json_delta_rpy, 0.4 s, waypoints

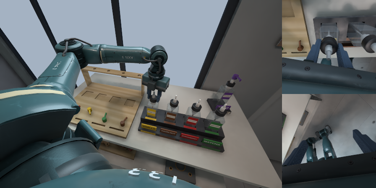R 339 -351 1151, 0 0 -100, -34 -94 0, 110. L 441 257 976, 0 0 -100, 15 -99 0, 37. Base. Head 39 40. Camera 95 54 1338, 59 48 -65, 64 -77 0

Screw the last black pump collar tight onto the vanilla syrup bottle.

{"right": {"position": {"x": 0.0, "y": 0.0, "z": 0.1}}, "left": {"position": {"x": 0.0, "y": 0.0, "z": -1.2}, "rotation": {"roll": 0.0, "pitch": 0.0, "yaw": -53.3}, "grip": 0.00}}
